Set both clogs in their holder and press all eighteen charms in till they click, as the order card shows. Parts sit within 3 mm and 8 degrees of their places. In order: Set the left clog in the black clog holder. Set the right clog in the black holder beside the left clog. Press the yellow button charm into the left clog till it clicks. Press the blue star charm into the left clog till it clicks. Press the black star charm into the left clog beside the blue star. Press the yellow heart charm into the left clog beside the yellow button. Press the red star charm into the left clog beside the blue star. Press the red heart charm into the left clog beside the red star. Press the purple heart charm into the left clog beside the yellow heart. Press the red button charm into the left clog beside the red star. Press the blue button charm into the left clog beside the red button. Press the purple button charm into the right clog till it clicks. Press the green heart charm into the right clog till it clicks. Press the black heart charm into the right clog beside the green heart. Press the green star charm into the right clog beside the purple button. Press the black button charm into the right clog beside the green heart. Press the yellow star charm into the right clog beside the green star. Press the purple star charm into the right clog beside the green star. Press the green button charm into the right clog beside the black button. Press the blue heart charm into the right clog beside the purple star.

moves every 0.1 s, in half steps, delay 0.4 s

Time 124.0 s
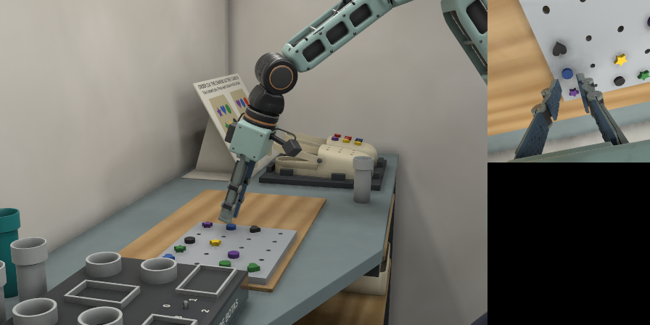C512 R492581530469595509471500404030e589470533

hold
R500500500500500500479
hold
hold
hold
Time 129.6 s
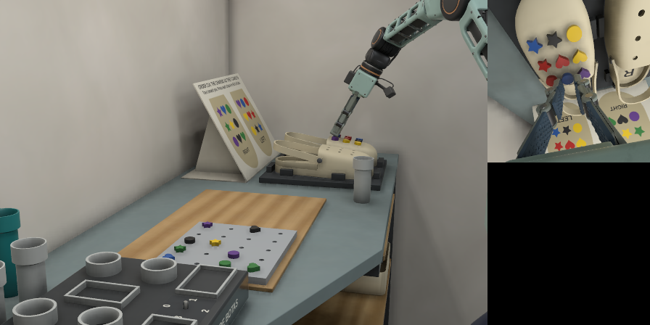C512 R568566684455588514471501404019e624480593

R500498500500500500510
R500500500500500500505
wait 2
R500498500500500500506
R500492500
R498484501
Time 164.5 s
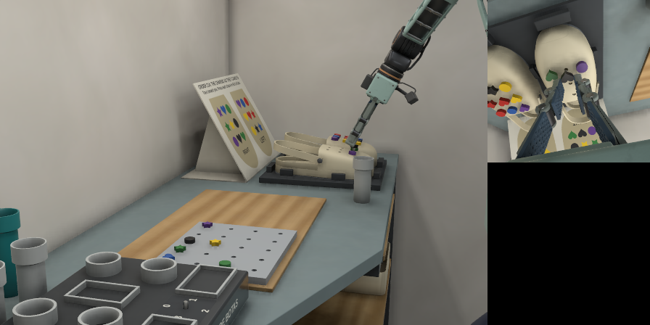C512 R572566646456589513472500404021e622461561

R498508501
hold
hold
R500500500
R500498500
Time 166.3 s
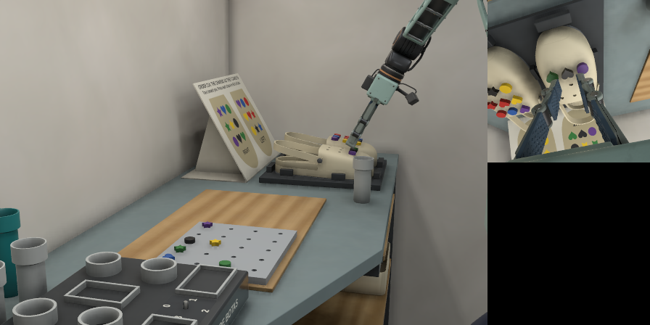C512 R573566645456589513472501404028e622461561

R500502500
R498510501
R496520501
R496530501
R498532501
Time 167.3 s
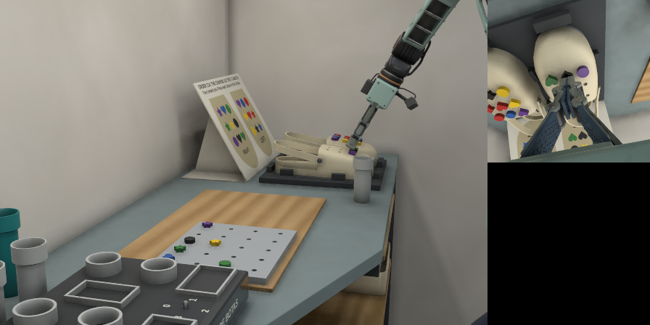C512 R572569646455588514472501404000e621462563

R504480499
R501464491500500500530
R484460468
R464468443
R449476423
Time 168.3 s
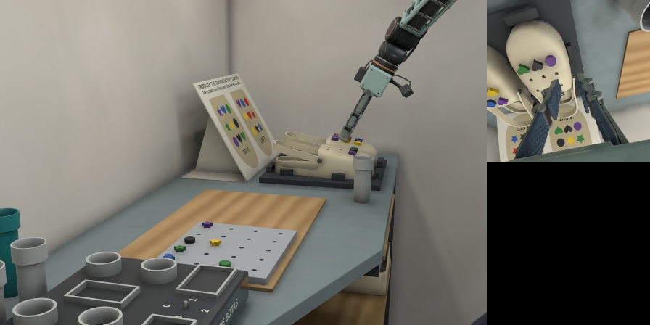C512 R564559632456589513472500404030e626458552

R437496414
R436498411499500496500
R436500413
R437500414497500499500
R439500414497500497500
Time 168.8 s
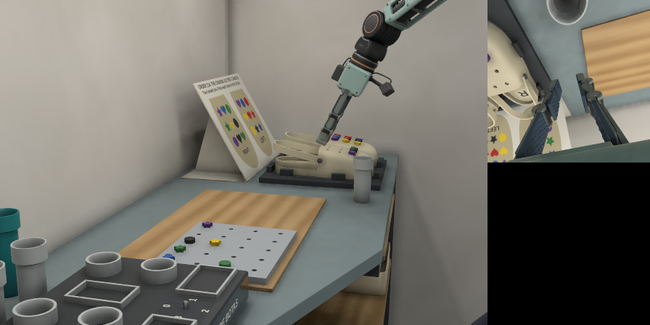C512 R547557607458590513472500404030e630455541

R436502413
R434504411499500496500
R436504413499500496500
R436506413499500496500
R434506413497500497500
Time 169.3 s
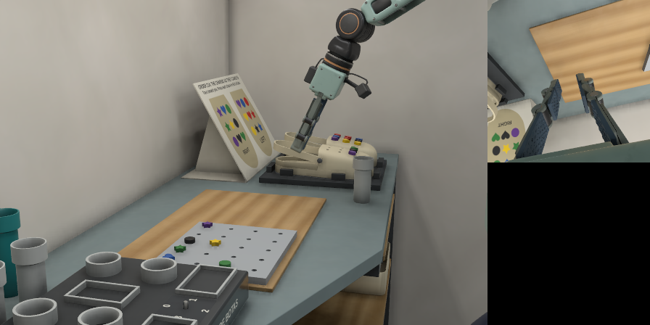C512 R529557583461591512472500404030e628455538

R434508413
R437508414497500499500e448514479
R436508413499500498500
R434510411499500498500
R436514413499500496500
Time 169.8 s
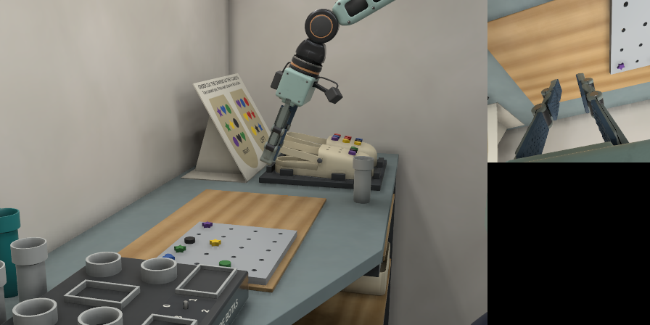C512 R512559559465593511471500404030e617458537

R436516413
R434518413
R435520415498500501500
R437524414497500499500
R438528416
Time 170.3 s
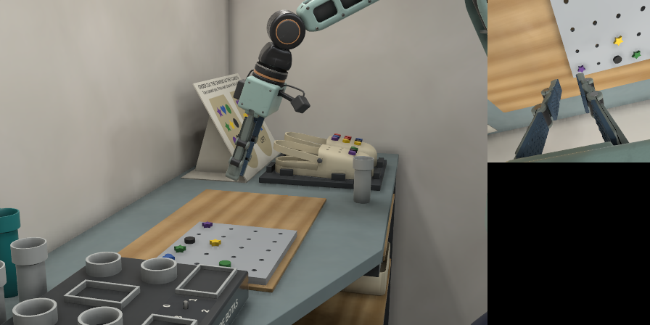C512 R494562534468594510471500404030e601463530

R442534423
R447540430
R460544449
R475544467
R488538485
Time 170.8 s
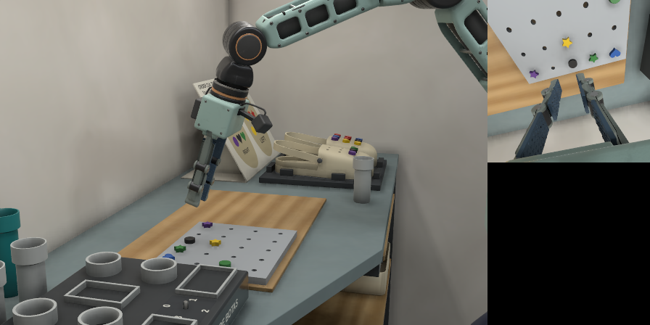C512 R477568511470595509471500404030e583476520

R496528495
R500512500
hold
R500500500
hold
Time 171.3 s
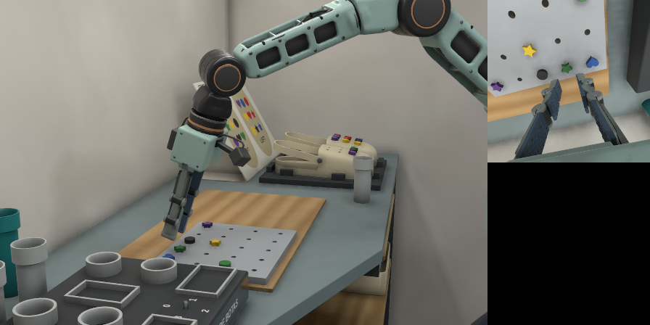C512 R469580501469595509471500404030e573487514

R500502500
R501516497
R501528497499500498500
R501524497
R500510500
hold
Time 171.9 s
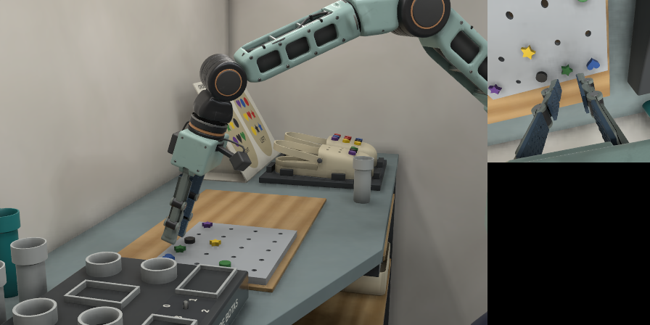C512 R469581501469595509471499404030e573488513

hold
R500500500500500500479
hold
hold
hold
hold
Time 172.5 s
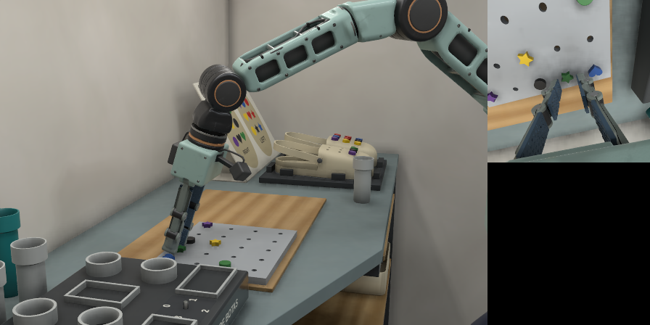C512 R469585500470595508471499404030e572489513

hold
R500496500
R500482500
R503462503
R513444519
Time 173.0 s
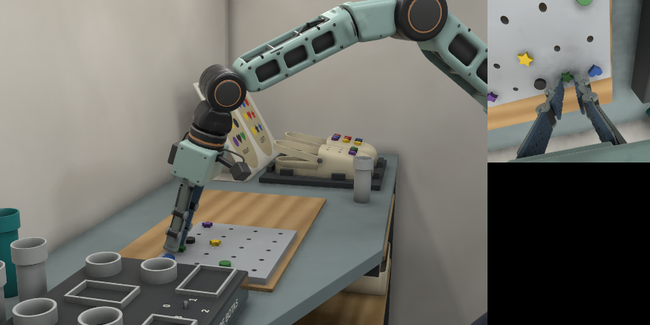C512 R469585500470595508471499404020e571489513

R526436537
R542440561500500500500
R554452578
R561462586501500502500
R563468590
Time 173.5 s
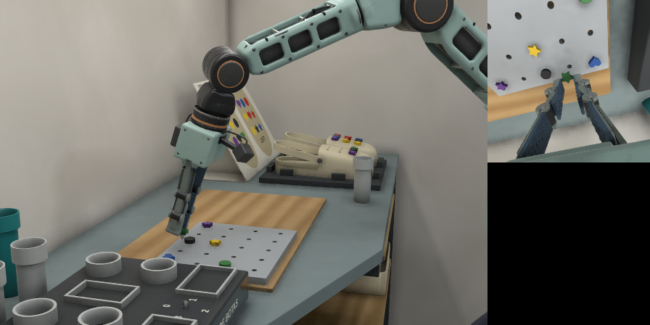C512 R471576503469595508471499404020e574486514

R563474590502500499500
R563478590502500499500
R563480590503500501500
R563482590503500503500
R563484592
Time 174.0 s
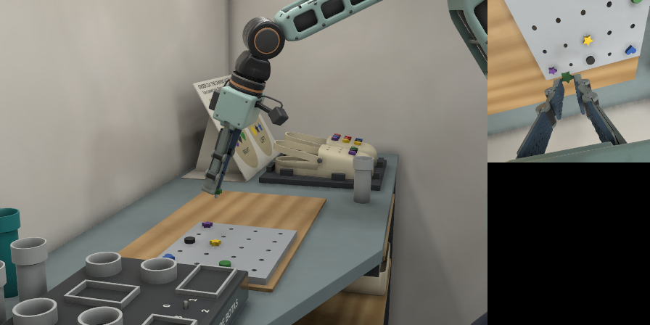C512 R486564525467594509471499404020e590470525

R563486592501500502500
R563488590501500504500
R563490592
R563490590503500503500
R561492593501500504500
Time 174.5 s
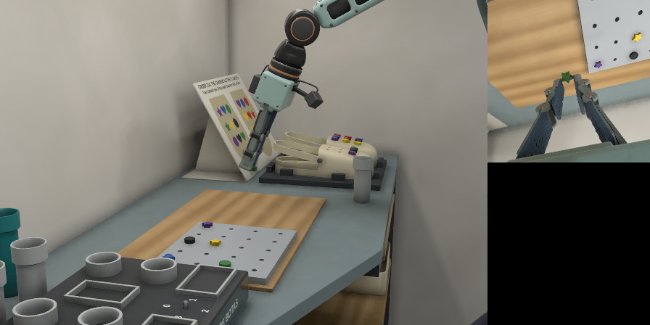C512 R504559550464593510472499404020e608460533

R561492591501500504500
R561494591
R563496590503500503500
R563498592
R564498594501502504500
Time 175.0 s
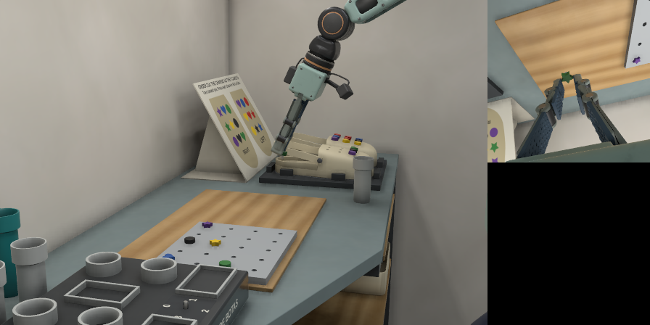C512 R521556576460591511472499404020e622456538

R564500594
R563500592503500501500
R561502591503500503500
R561504593
R560506593501500502500
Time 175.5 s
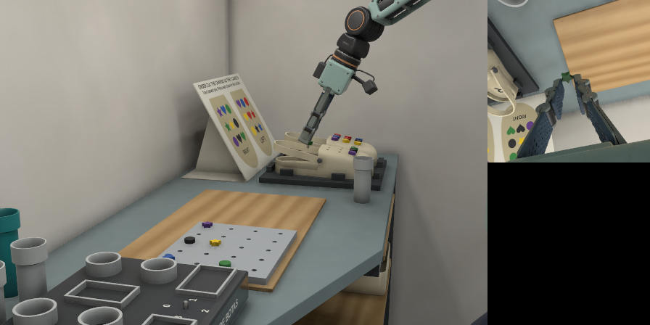C512 R538555602457589512471499404020e629455540

R558512590
R554516585
R542522568
R527530550
R512530528
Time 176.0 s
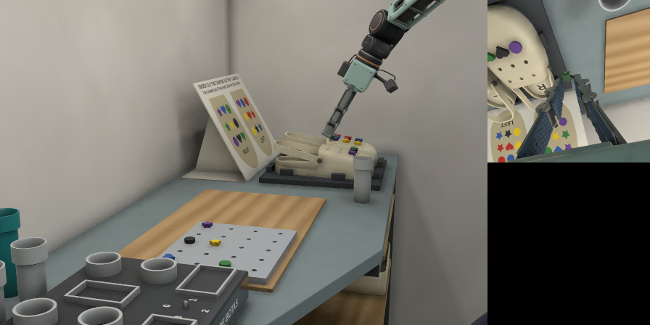C512 R555556627455588513472500404020e626457547

R501524508
R497514499
hold
hold
R497504499
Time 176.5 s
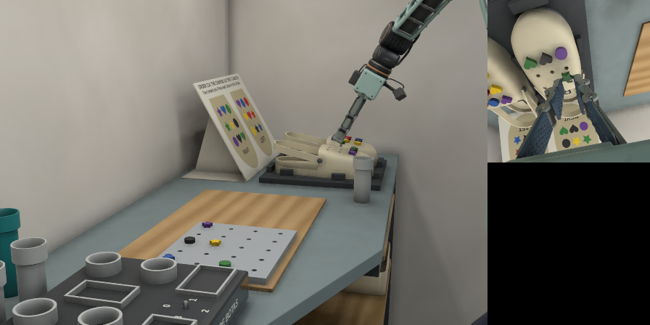C512 R563563641455588513472500404020e621460558

R497508499
R498510501
R498510501
R498512501
R498514501
hold
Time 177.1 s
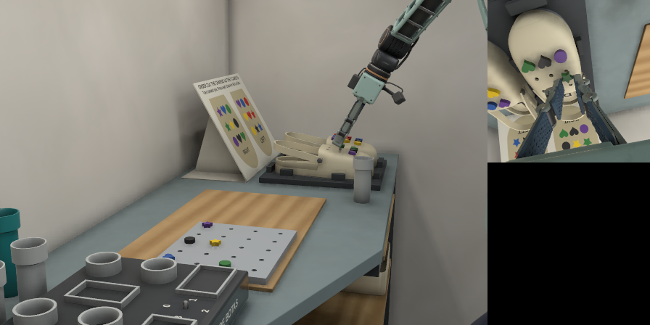C512 R563565641455588514472500404020e621461559

R500502500501500502500
hold
hold
R498516501
R496530501
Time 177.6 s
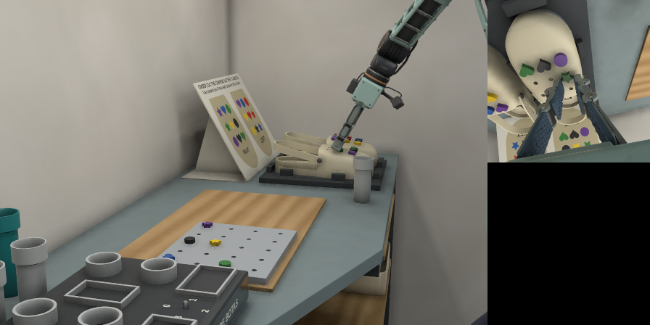C512 R562568641455588513472500404020e620461560

R496532501
hold
hold
R498514501
R500502500
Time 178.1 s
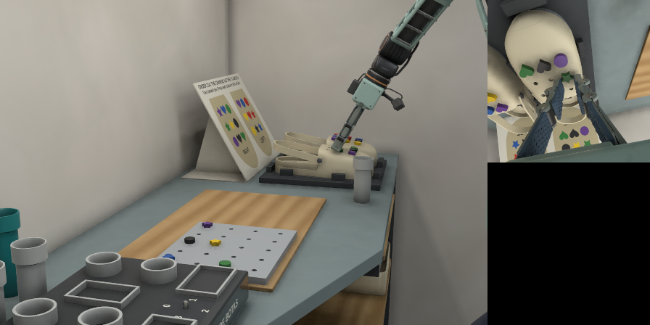C512 R562568641454587514472501404021e620461561

R500498500
R500498500499500498510
R500498500500500500506
R500498500500500500500
hold
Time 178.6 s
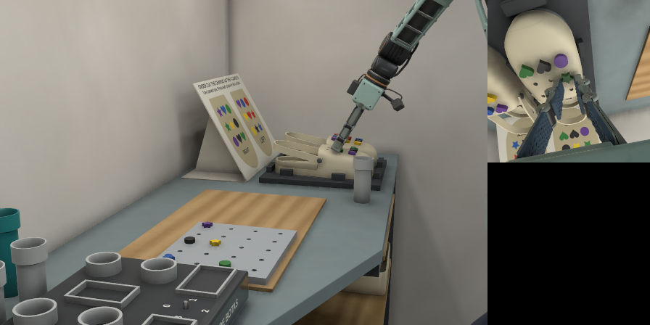C512 R562569641454588514472501404020e620461561

R500498500
R501484497
R501466491500500500503
R486462467
R464468441
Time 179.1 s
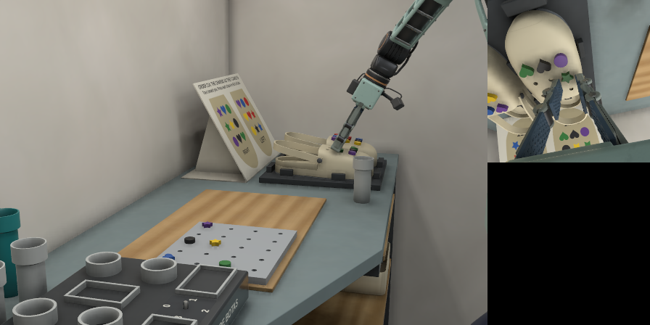C512 R562568641455588514472501404026e620461561

R448478421499500498500
R441482413
R439488409499500498500
R439492407
R437496408499500496500
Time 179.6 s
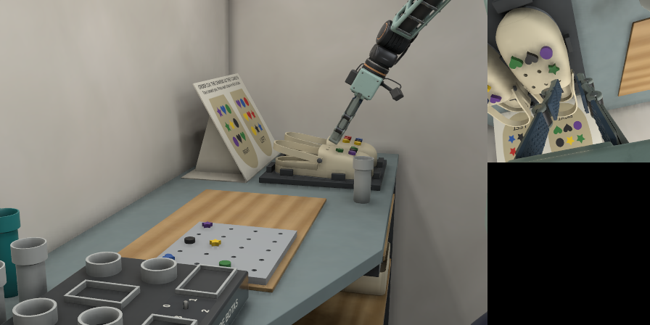C512 R559561634455588514472501404029e623458553

R435496409497500497500
R437498408497500497500
R437498410499500496500
R435500409499500496500
R436504411497500497500
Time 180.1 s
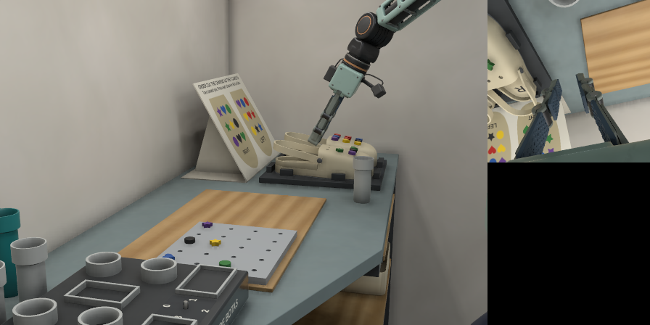C512 R542558609457589514471501404029e627456543

R437504410497500497500
R437506410498500494500
R435506409
R435508409497500497500
R437510410497500497500
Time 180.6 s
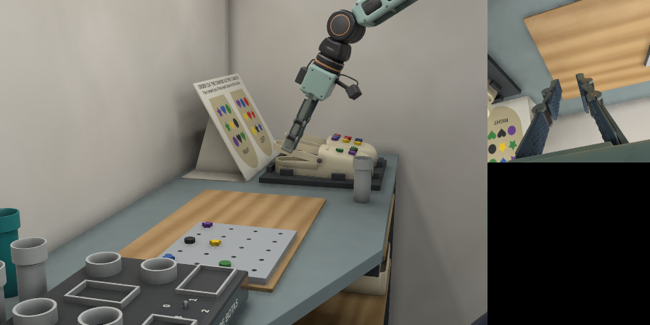C512 R524558584460591512471500404029e623456539

R437512410499500496500
R438512412499500496500e443522472
R436514411497498497500e442526468
R436518411
R436520413499500498500
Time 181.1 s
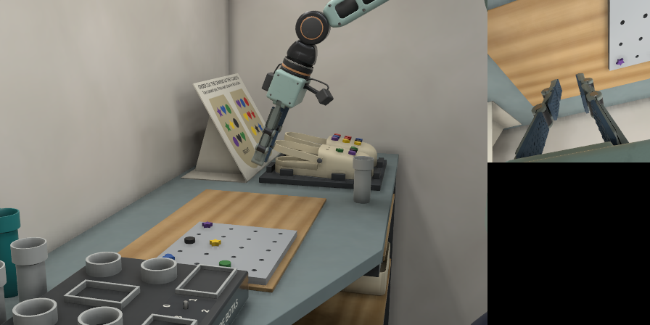C512 R507560559465593511471500404029e611459536

R438524412499500498500
R439530414
R442536421498500501500
R445542426498500501500
R461550444
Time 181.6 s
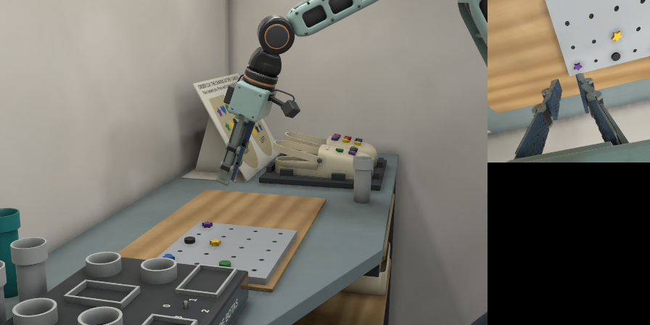C512 R490564534468594509471500404029e594467527

R476550464
R488538485
R496526495
R500514500
hold
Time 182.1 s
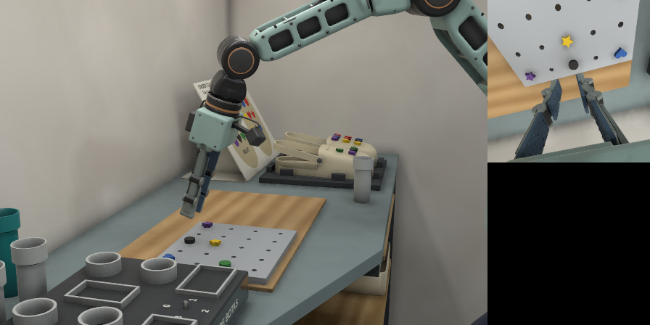C512 R475575513470595509471500404029e579480518

hold
hold
R500512500
R498524501
R498520501
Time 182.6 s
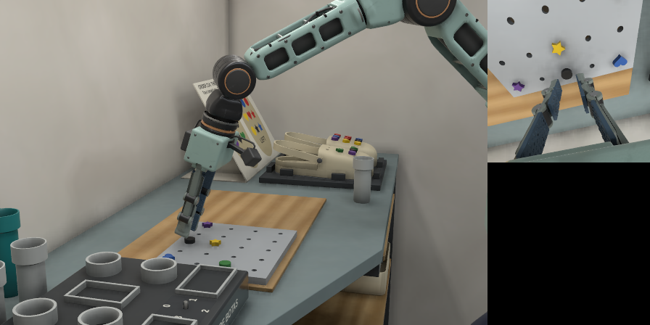C512 R474581511469595509471499404029e576483517

R501510502
hold
hold
hold
R499500498500500500480
